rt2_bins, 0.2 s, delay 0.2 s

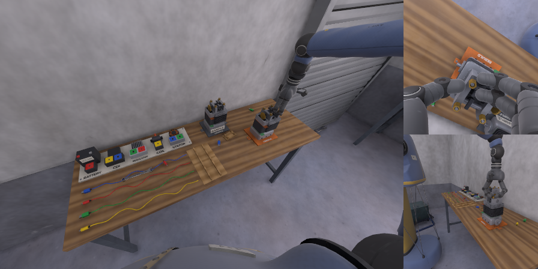R 811 -515 213, -1 0 -100, -74 67 0, 17, tips 0 -20 159, 15 19 160, -15 19 160. Base. Head -4 47. Camera 136 -13 783, 67 -4 -74, -6 -100 0

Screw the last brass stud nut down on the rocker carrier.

0 128 128 128 128 128 202 226 128 128 128 128 128 128 128 128 128 128 128 128 128 128
